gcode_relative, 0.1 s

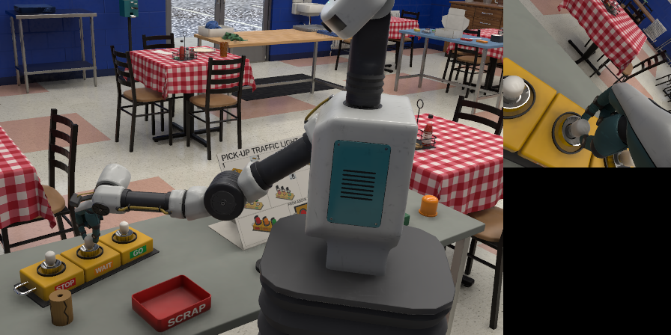R 674 -266 96, 0 0 -100, 87 -50 0, 8, tips 7 31 124, 17 62 125, 7 45 70, -10 42 62, -21 41 56. Base. Camera 20 985 854, 16 -92 -37, -98 -18 4

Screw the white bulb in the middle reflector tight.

G91 G1 X0.0 Y0.0 Z0.0 A0.0 B0.0 C0.0 S0.0
M100 (thumb) -2.8 -4.3 1.1
M100 (index) -0.5 3.2 0.8
